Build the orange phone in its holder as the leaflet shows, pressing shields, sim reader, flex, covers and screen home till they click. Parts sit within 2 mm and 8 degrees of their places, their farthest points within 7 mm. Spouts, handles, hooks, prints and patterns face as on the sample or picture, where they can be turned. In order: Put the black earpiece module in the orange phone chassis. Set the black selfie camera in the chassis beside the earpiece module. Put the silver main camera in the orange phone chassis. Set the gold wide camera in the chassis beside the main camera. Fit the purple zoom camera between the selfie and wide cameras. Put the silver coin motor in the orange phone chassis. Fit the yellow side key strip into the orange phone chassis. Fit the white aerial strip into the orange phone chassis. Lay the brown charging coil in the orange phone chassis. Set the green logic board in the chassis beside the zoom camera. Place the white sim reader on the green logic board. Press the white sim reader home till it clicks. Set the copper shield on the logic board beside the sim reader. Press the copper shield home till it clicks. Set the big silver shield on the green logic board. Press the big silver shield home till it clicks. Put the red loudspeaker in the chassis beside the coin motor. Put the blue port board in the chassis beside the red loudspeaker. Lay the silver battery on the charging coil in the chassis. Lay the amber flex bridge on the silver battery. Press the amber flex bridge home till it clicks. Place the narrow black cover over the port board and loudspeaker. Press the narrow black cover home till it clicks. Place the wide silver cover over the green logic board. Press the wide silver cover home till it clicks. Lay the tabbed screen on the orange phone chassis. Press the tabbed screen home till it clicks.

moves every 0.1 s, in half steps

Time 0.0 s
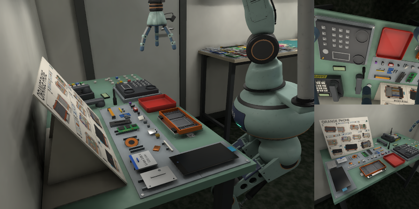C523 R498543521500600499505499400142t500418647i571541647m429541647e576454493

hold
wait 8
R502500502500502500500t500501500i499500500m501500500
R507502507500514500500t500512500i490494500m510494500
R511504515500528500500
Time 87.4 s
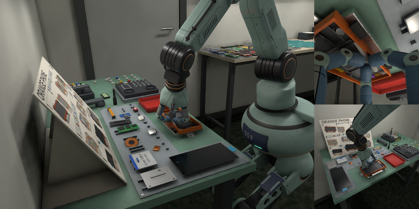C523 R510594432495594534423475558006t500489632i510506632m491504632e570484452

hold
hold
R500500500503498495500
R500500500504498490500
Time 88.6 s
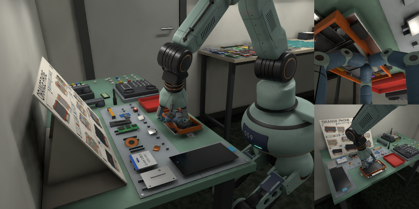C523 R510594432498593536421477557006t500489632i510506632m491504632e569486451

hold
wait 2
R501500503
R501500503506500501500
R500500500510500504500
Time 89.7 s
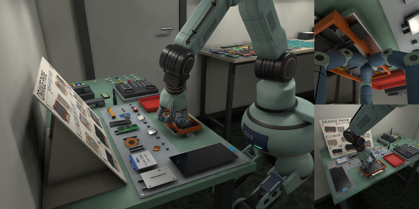C523 R510594432496592540422472556006t500489632i510506632m491505632e569486450

R502498501501494514500
R503498499499490525500
R504496498498492518500
hold
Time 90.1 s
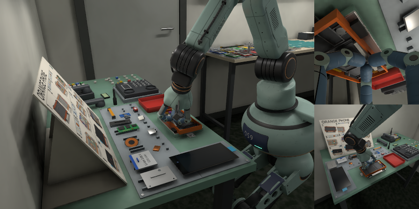C523 R510593432483590539423463552006t500489632i510506632m491505632e573483451

hold
hold
hold
R499502502
hold
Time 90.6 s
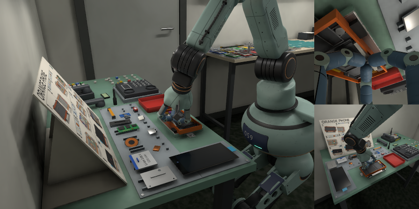C523 R510594432483590539423463552006t500489632i510506632m491505632e573483451

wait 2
R500502500
R500504500i498499499m502500499
R500504500
hold
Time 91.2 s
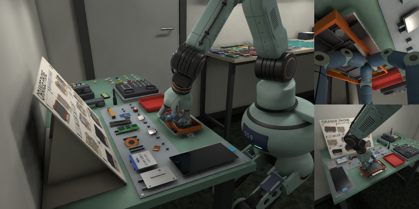C523 R510594432483590539423463552006t500489632i510506632m491505632e572483451

Rt500501499
hold
Ri498500499m501500499
Ri499500500m501500500
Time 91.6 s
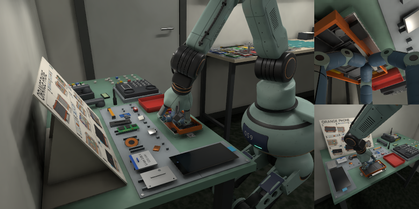C523 R510594432483590539423463552006t500489632i510506632m491504632e572483451

Rt500499500i501500500m499501500
Rt500496501i503501500m497502501
Rm497502500
Rt500498500m498501500
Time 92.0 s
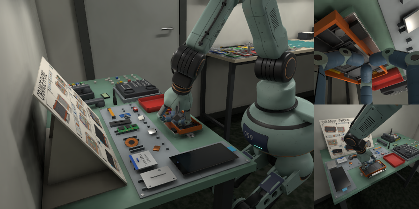C523 R510594432483590539423463552010t500486632i512507632m489506632e572483451

hold
hold
R493484493499496497500t500494500i505503500m495503500
R483472485497492493500t500483500i515509500m485509500
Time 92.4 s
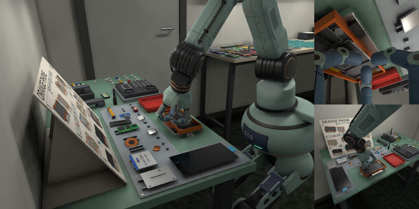C523 R509592431484591538421464550018t500482632i515509632m486508632e573483451

R463478468495484490500
R443490451493480489500t500490500
R430498441493478489500i504502500
R429500440493476489500
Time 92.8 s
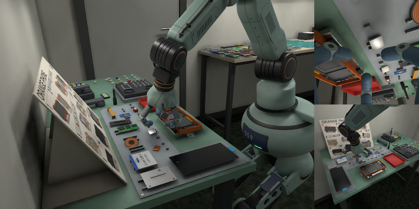C523 R496590420487594531412474539046t500469632i527516632m474515632e567488448

R427500439491476488500
R429502440490476489500
R433510445492476490500
R439518454492478490500m499501500
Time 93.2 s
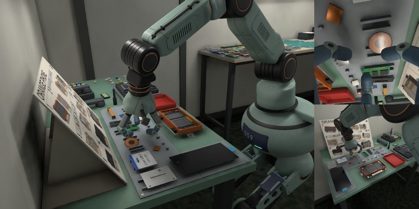C523 R481591407491597523404485524046t500469632i527516632m473515632e556501441

R459528475491480492500
R480532495493484496500
R495520504496492500500
hold
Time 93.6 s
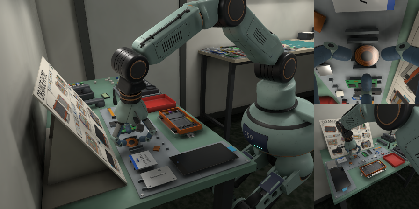C523 R477596406492598518402489515047t500469632i527516632m473516632e551507439

hold
hold
R500504500
R499508502
R498512503
